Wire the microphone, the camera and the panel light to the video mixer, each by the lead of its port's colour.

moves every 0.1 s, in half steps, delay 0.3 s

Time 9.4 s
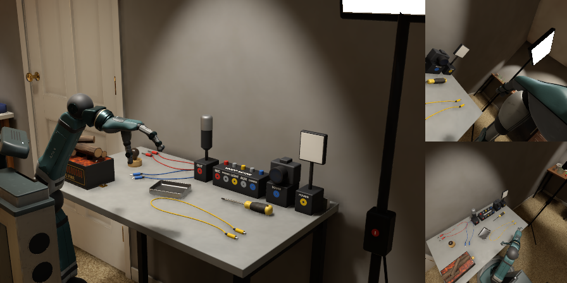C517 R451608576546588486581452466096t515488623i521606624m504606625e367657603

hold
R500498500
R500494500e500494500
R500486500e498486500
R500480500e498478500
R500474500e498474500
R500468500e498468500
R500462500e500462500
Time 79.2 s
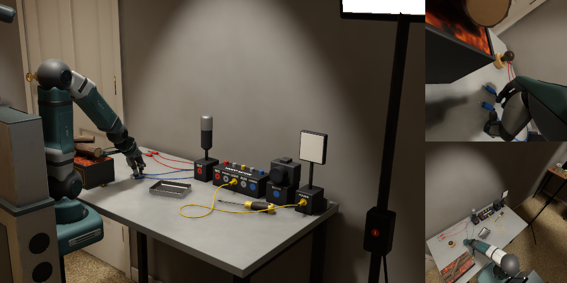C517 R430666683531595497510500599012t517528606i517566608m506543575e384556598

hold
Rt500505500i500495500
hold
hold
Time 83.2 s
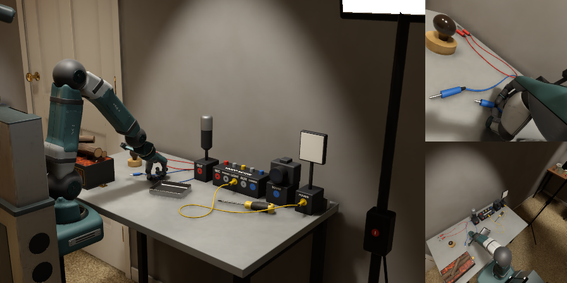C517 R445670683493600507572500569003t518534606i518561608m507543566e391557607

R500502500519528512500i500500501
R500502498521528512500
R500502498521526512500
R500502498521524510500
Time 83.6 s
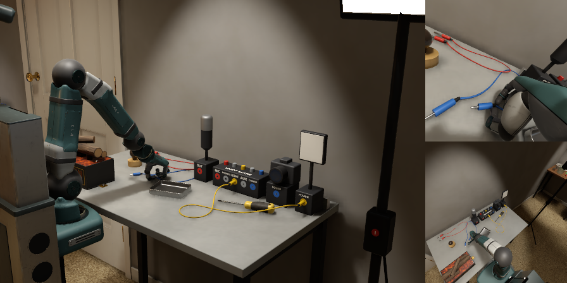C517 R445670683487597522585500553003t518534606i518561608m507543566e391557607

R500502498513514505500
Ri499500500
R500502500
hold
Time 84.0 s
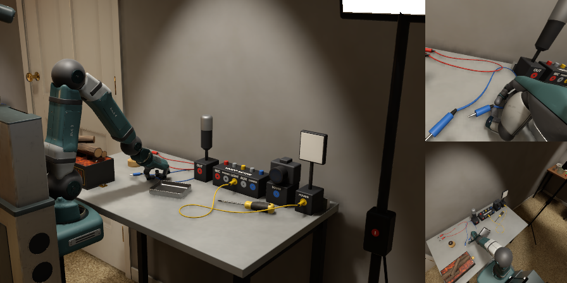C517 R445670684485591539593500536003t518534606i518560608m507543566e391556606

Rt499504501i500495500m499500509
hold
Ri501495500
Rt500502500i501495500m500501502
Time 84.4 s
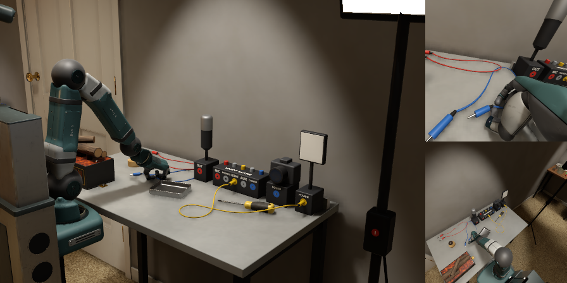C517 R445670684485590540594500535002t518534606i518560608m507543566e391556606

Ri501495500
Rt500497500i501495499
Ri501495499
Rt499500500i500497499
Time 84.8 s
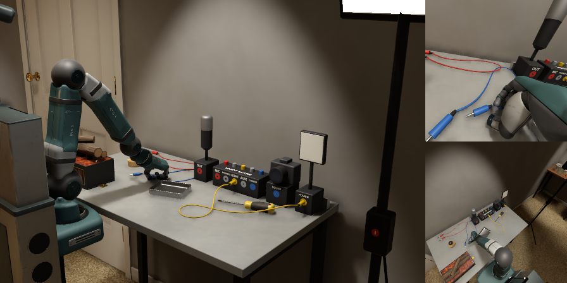C517 R445670684485590540594500535000t518538607i519554608m506543574e391556606

Rt500504499i500497498m500500499
Rt500508497i500495496m500500497
Rt500511495i501492494
Rm500500497
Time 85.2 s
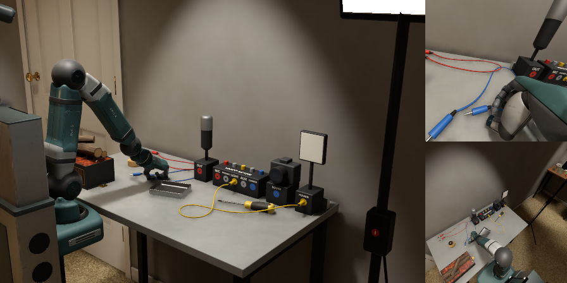C517 R445670684485590540593500536000t518536606i520551608m506544574e391556606

Rm500500497
Rt500508496i500493495m500500497
Rt499505498i498496497m500500497
Rt499504498i499496498m500500497
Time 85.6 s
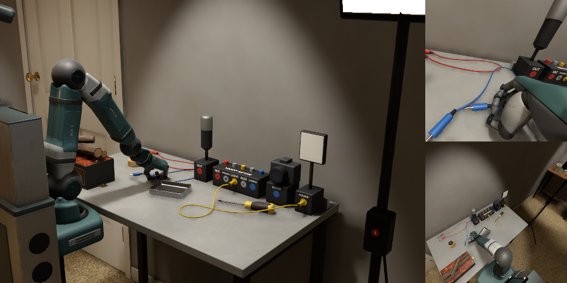C517 R445670684485591540593500536000t519537606i522551608m506544571e391557606

Rt500505498i501495497m500500497
Rt500504498i501497498m500500499
Rt500498500i500504499m500500502
Rt499492501i498513500m500500505
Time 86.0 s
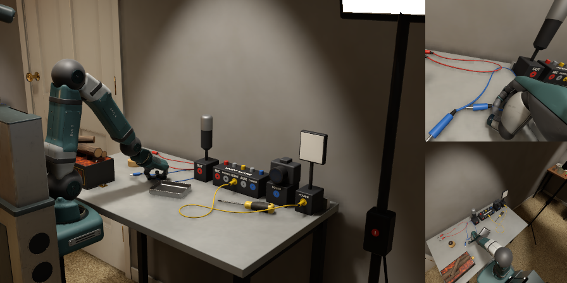C517 R445670684485591540593500536000t518537606i519551608m506544566e391556606

Rt499489501i498515500m500500504
Rt499489501i498512500
Rt499491501i499507500m500500502
Ri499502500m500500504
Rt499495501
